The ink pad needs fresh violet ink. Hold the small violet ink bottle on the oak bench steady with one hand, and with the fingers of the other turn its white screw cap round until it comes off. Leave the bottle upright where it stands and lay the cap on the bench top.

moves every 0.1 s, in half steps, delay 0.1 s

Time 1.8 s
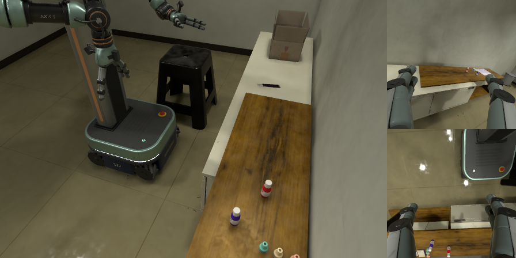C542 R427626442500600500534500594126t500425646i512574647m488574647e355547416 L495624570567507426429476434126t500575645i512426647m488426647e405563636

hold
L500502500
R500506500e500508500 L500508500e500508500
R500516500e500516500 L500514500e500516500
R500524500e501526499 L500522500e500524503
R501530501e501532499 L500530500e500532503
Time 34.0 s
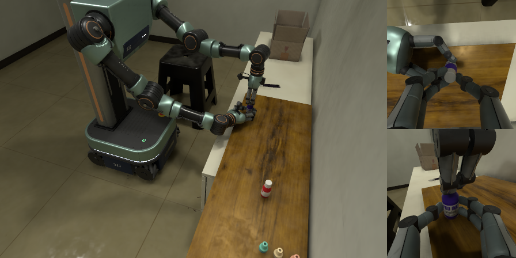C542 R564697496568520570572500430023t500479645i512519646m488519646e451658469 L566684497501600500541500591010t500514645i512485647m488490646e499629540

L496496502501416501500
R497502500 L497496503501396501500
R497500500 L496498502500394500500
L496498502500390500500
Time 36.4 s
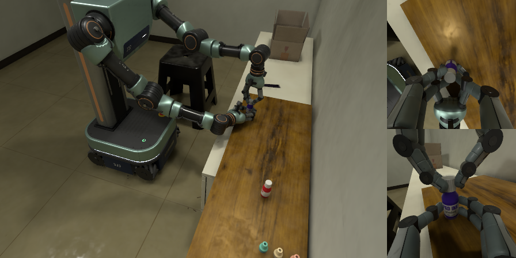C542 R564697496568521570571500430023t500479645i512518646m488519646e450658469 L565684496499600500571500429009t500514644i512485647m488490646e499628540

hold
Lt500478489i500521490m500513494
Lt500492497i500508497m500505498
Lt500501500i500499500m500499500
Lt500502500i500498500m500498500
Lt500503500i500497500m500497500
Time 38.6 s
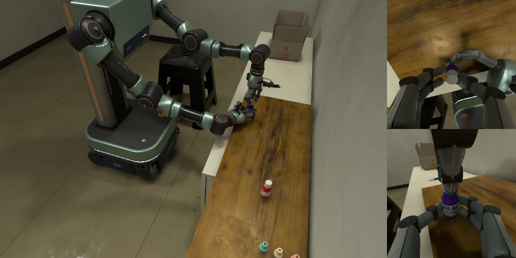C542 R564697496568521570571500430023t500478645i512518646m488518646e450658469 L565684497500600500422500438029t500523645i512478646m488477646e499629540

L499498501500612500500
L499498501500616500500
L497498503500614500500
L497498503500606500500
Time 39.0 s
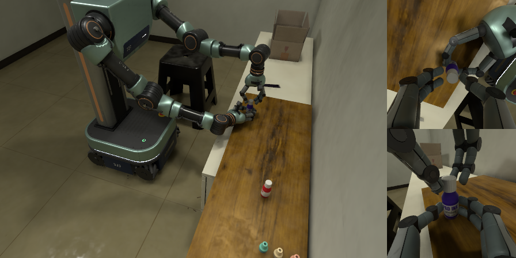C542 R564697496568521570571500430023t500479645i512518646m488518646e450658469 L565684497500600500401500516029t500523645i512478646m488477646e499629540

L499498501500566500500
hold
L499496501500504500500
hold
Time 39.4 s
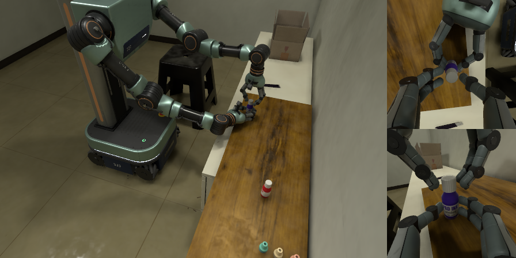C542 R564697496568521570571500430023t500479645i512518646m488518646e450658469 L565684497500600500415500553029t500523645i512478646m488477646e499629540

L499498501
Rt500527488m500478491 Lt500497500i500504500m500503500
Rt500526489i500477489m500479491 Lt500496500m500504500
Rt500524490i500478490m500480492 Li500505500m500504500
Rt500523491m500481493 Lt500496500i500505500m500504500
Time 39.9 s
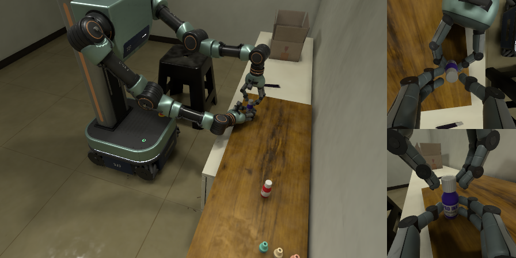C542 R564697496568521570571500430023t500478645i512518646m488518646e450658469 L565684497500600500415499553024t500521645i512481646m488480646e499629540

Ri500479491 Lt500496500i500505500m500504500
Rt500522491i500480491m500482493 Lt500501500i500505500m500504500
Li500505500m500504500
Li500499500m500504500
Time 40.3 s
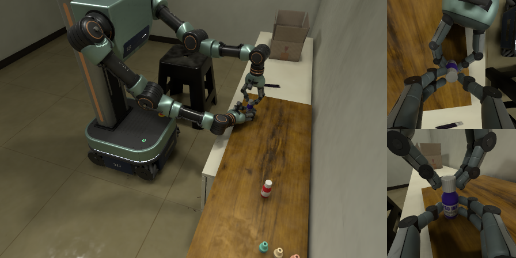C542 R564697496568521570571500430023t500478645i512518646m488518646e450658469 L565684497500600501415499553018t500520645i512485647m488484646e499629540

Rm500483493 Lm500504500
Rt500522492i500481492 Lm500504500
Lm500504500
Lm500504500
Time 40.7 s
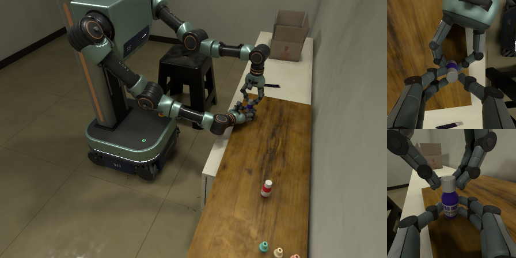C542 R564697496568521570571500430023t500478645i512518646m488518646e450658469 L565684497500600501415499553018t500521645i512484647m488488646e499629540

Lm500504500
Lm500505500
Lt500497499i500504499m500503499
Lt500491497i500508497m500506497
L497498500500492500500t500489496i500509497m500507496
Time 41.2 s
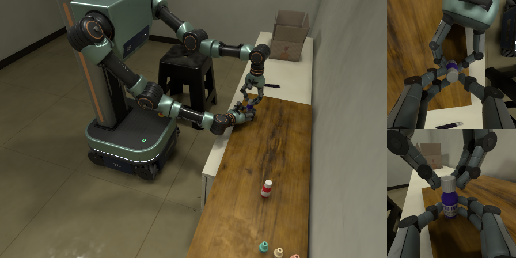C542 R564697496568521570571500430024t500478645i512518646m488518646e450658469 L565684497500600501415499553014t500520645i512485646m488492647e499629540

L497498500500454500500t500489496m500508496
L497496500500412500500t500488496i500509497m500509496
L497496500500392500500t500486495i500511496m500510495
L497496500499386499500
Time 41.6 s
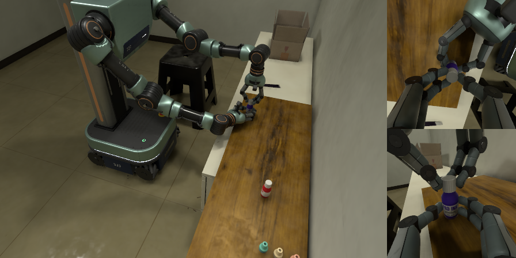C542 R564697495568521570571500430023t500478645i512518646m488518646e450658469 L565684497499600501400499503012t500518644i512486646m488493646e499629540

L497496500499386499500t500486495i500512496m500511496
L499496499500386500500t500485494i500512495m500511495
L499496499500384500500t500482492i500514494m500513494
L500494497500384500500t500480491i500516493m500514493
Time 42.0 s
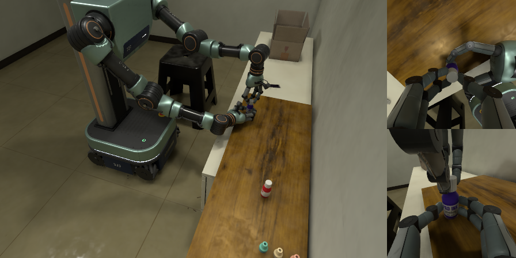C542 R564697495568521570571500430023t500478645i512519646m488518646e450658469 L565684497499600500431499427011t500518645i512486646m488493646e498630540

L500494497500388500500t500479491i500517493m500515493
L501492499501384499500
L501492499501386499500
L503490500500384497500
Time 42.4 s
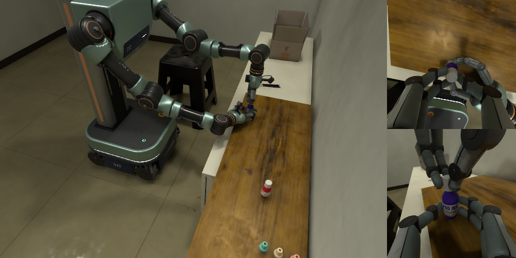C542 R564697496568521570571501430023t500478645i512519646m488519646e450658469 L565684496499600500507500400010t500517644i512486646m488493646e498629540

L503490500499388499500
L501490501499394499500
L501492501500432500500
Lt500481491i500519491
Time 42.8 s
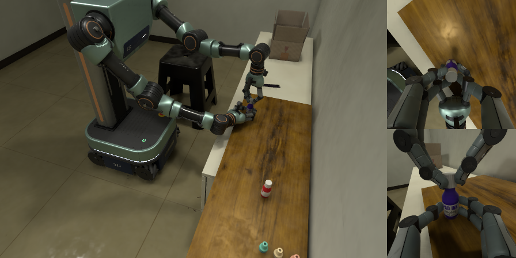C542 R564697496568521570571500430024t500478645i512519646m488519646e450658469 L565682496500600499570500428010t500516644i512486646m488494646e498629540

L500498503500496500500t500483493i500517493m500513494
Lt500488495i500514495m500509496
L499498501
Rt500520492i500482493m500485495 L499496501t500489495i500512495m500508496
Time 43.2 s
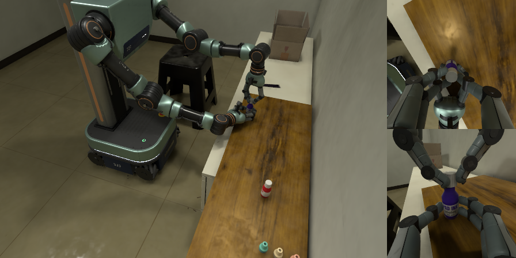C542 R564697496568521570571500430024t500478645i512519646m488519646e450658469 L565682496500600499571500430011t500517645i512486646m488493646e499629540

Rt500517494i500484494m500487496 L499482501t500490496i500511495m500507497
Rt500515495i500486495m500489497 L499468504t500492497i500510496m500505498
Rt500513495i500487495m500490497 L504466522t500492497i500509496
R497496497i500488495m500491497 L509478541t500493497i500508497m500504498
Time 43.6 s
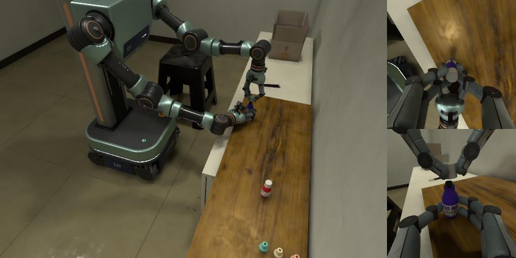C542 R564697496568521570571500430024t500478645i512519646m488519646e450658469 L566678498500600499571500429011t500518645i512486646m488493646e499629540

R495486482500504500500t500512496 L513506552i500507497
R489478461500508500500t500511496i500489496 L514532550t500493498m500503499
R482480433500514500500i500490497m500492498 L509554535t500494498
R475488411501520499500t500511497 L504562522
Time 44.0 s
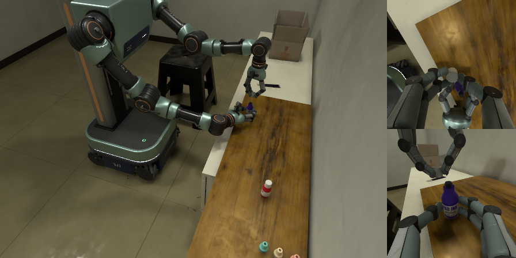C542 R562694487572521566567500426025t500477645i512519646m488519646e445662468 L569683508500600499571500429012t500518645i512486646m488493646e499634546

R471494400501522499500m500493498 L501560511i500506498
R471496400500522500500 L500552506
R473498401499522499500i500491497 L500542503
R473498398500522497500 L499534501m500503499
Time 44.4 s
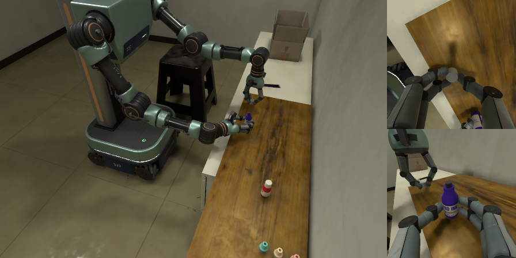C542 R557694465582521553554500416025t500477646i512519646m488519647e435667460 L569695509499600500571500429012t500518645i512486646m488493646e499636547

R474496400501522499500 L500520500
R473496401500522500500 L499512499
R474498402500522500500
R473498401500522500500
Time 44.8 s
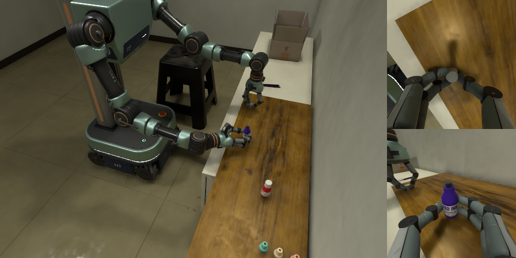C542 R551694443590521539540500408025t500477646i512519646m488519647e427668451 L569699509500600500571500429012t500518645i512486646m488493646e500635547

R473498401500522500500 L499498501
R473496401499522499500
R474498400499522499500
R474498400500522500500
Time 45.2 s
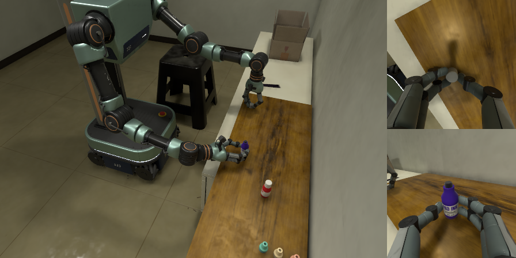C542 R546694421595521525525500403025t500477646i512519646m488519647e421666442 L569699509500600499571500429012t500518645i512486646m488493646e500635547

R474498400500524500500
R474496402500522500500
R474496400500522500500
R474496400500522500500
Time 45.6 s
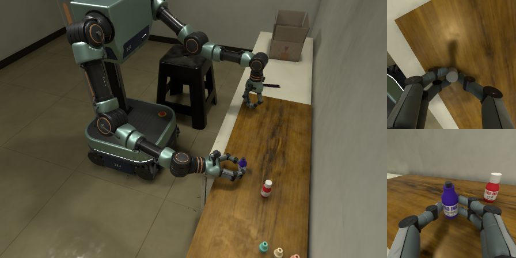C542 R541694399597521509509501400025t500477646i512519646m488519647e417663434 L569699509500600499571500429012t500518645i512486646m488492646e500635547

R473498401499524499500
R473498401499524499500
R476496401500522500500
R474496400500522500500
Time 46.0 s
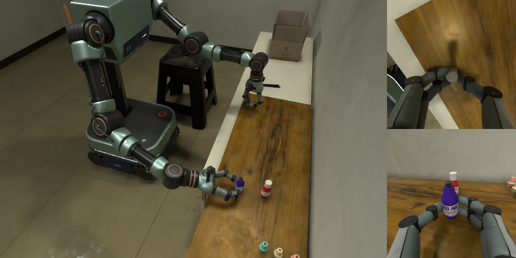C542 R535694377598521493493500400025t500477646i512519646m488519647e417659427 L569699509500600500571500429012t500518645i512486646m488492646e500635547

R474496402500522500500
R476498407500522500500
R481502425500518500500
R484508446499512501500
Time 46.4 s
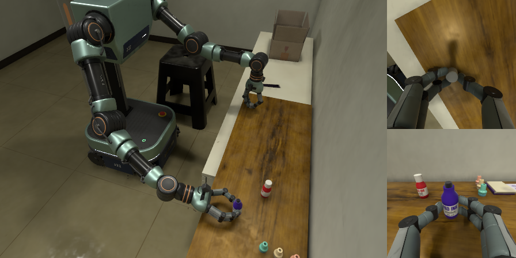C542 R530694357596521479478501402025t500477646i512519646m488519647e421654422 L569699509500600500571500429012t500518645i512486646m488492646e500635547

R491510471499508501500
R497508489
R500506500
hold
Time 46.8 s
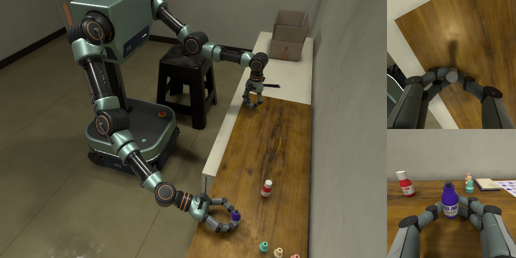C542 R529697353595521476475500403025t500477646i512519646m488519647e425652421 L569699509500600500571500429012t500518645i512486646m488492646e500635547

R499496501
hold
Rt500509497i500494498m500495498 Lt500496499i500505498m500502499
Rt500503499i500498499m500498499 Lt500499500i500502500m500501500
Rt500499500i500501500m500501500 Lt500501500i500499500m500499500
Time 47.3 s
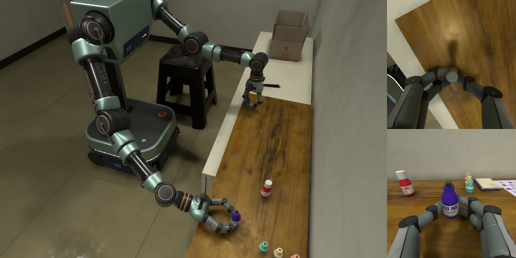C542 R529697353595521476475500403025t500477646i512519646m488519646e425652421 L569699509500600500571500429013t500519645i512486646m488492646e500635547

Rt500498500i500502500m500502500 Lt500502500i500498500m500498500
Rt500497500i500503500m500503500 Lt500503500i500496500m500496500
Rt500496500i500504500m500504500 Lt500504500i500496500m500495500
Rt500489500i500512500m500513500 Lt500512500i500488500m500480500
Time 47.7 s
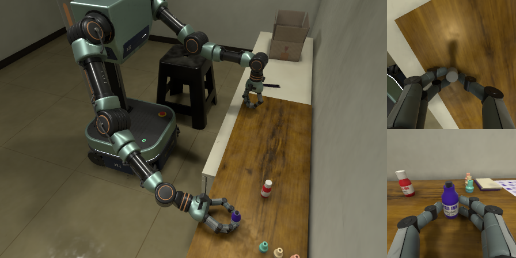C542 R529697353595521476475500403030t500474646i512522646m488522646e425652421 L569699509500600500571500429018t500521645i512483646m488490647e500635547

Rt500483500i500518500m500519500 Lt500518500i500482500m500475500
Rt500486500i500516500 Lt500514500
Lt500507500
Ri500505500
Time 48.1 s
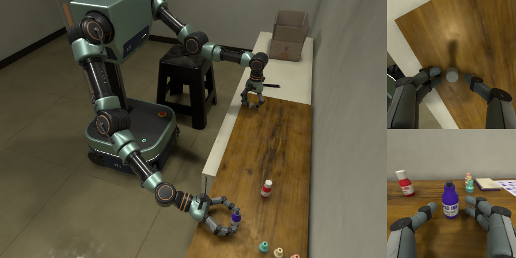C542 R529697353595521476475500403062t500459646i512538646m488538647e425652421 L569699509500600500571500429053t500537645i512467647m488467647e500635547

Li500498500
hold
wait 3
R497496503 L499494501
R482494505 L499478501
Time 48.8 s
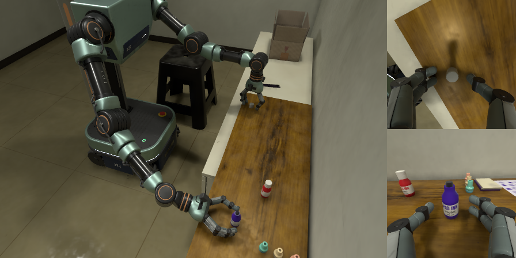C542 R529697353595521476475500403066t500458646i512541646m488541646e425652421 L569699509500600500571500429056t500537645i512464647m488464647e500635547

R461492511 L499458501499500499500
R440486516500494500500 L506442502491504492500
R430478518499488499500 L513438506484510485500
R430466518499484499500 L516444512480512480500
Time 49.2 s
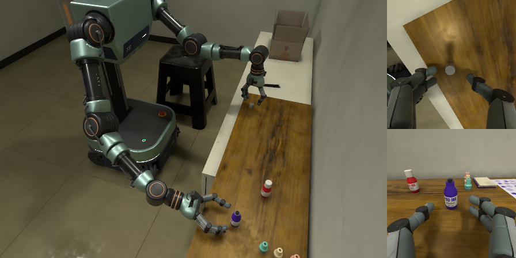C542 R518695356595521479479500402066t500458646i512541646m488541646e408655420 L571688509505600493568491427056t500537645i512464647m488464647e497639549

R434454517501482499500 L512452513479514476500
R441442515501482499500 L505460518480516474500
R444440515500482500500 L501460523480516471500
R460450512499486499500 L496460523483516471500
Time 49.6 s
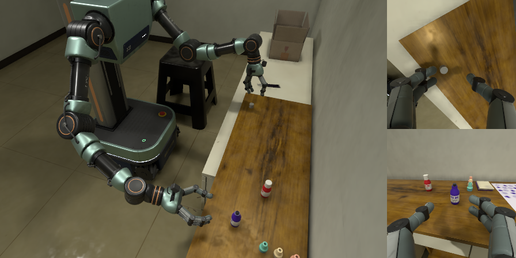C542 R505684359597521492491500400066t500458646i512541646m488541646e390648414 L573679512523595477556468423056t500537645i512464647m488464647e491650554

R474462509499490499500 L492462525484514473500
R485478505 L490470520489512477500
L491476516492510482500
L495486509
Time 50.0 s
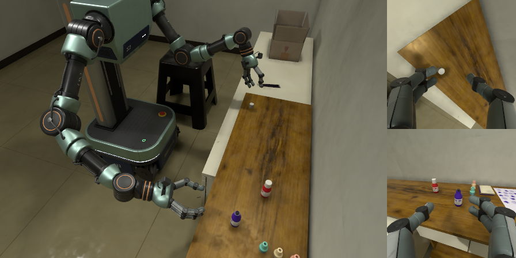C542 R501679360598521496496500400066t500458646i512541646m488541646e385644411 L572672516536587466542453422056t500537645i512464647m488464647e485657560

hold
L499498501500500500500
hold
hold
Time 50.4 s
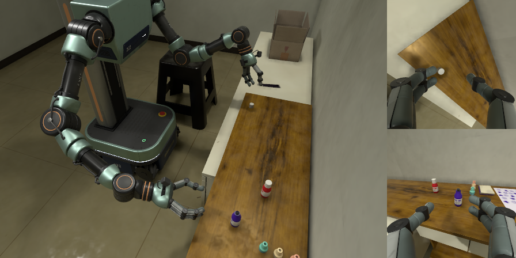C542 R502680360598521496496500400066t500458646i512541646m488541646e385644411 L571671516537587466541452422056t500537645i512464647m488464647e484658560

hold
hold
hold
hold
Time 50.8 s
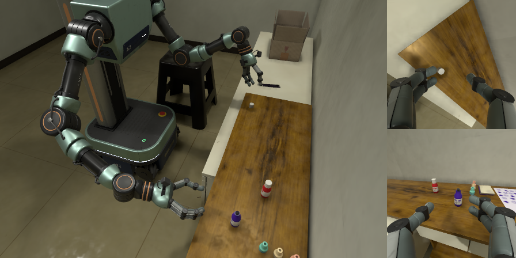C542 R502680360598521496496500400066t500458646i512541646m488541646e385644411 L571672516536587466541452422056t500537645i512464647m488464647e484658560

done
